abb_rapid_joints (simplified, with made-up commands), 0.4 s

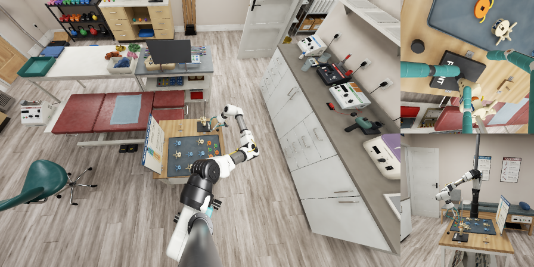R joints -49 38 68 74 -99 84 94, 115 -724 935, 36 14 -92, 85 35 39, 57, tips 0 -18 168, 37 21 200, -37 21 200. Torso joints 524. Base. Head -69 61. Camera -8 -75 2031, 17 -44 -88, -94 -35 0
MoveAbsJ [-49.5,37.9,68.4,73.9,-98.7,83.7,94.4], v10, fine, tool0;
g_MoveTo 56.6;
Set_thumb [0.0,-18.4,167.8];
Set_index [37.2,21.2,199.5];
Set_middle [-37.1,21.5,199.8];
Set_torso [524.4];
Set_base [0.0,0.0,0.0];
Set_head [-69.2,61.4];

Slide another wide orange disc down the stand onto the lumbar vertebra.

MoveAbsJ [-50.1,26.4,63.4,85.1,-102.3,78.7,95.9], v300, fine, tool0;
g_MoveTo 56.3;
Set_index [36.9,21.1,199.5];
Set_middle [-37.4,21.7,199.8];
Set_base [-0.1,-0.1,0.0];
